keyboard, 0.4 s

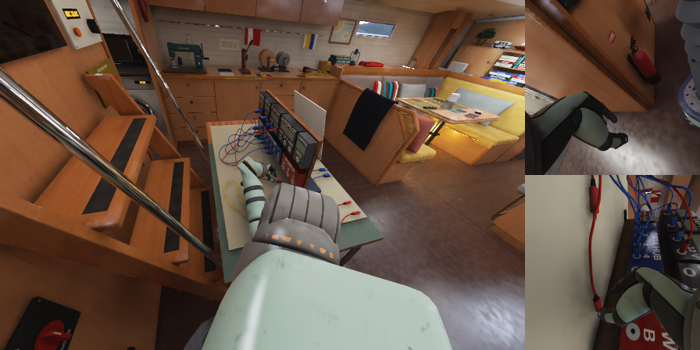R 105 551 604, 67 74 1, 10 -10 99, 11, tips 13 23 104, 13 56 105, 5 37 62. L -193 878 -379, 0 100 0, 89 0 -46, 13, tips 13 -21 105, 13 -57 105, 5 -37 62. Base. Head -72 40. Camera 1415, 6 66 75, 100 -8 0

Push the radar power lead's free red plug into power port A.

R> d11 f17 w4 q1
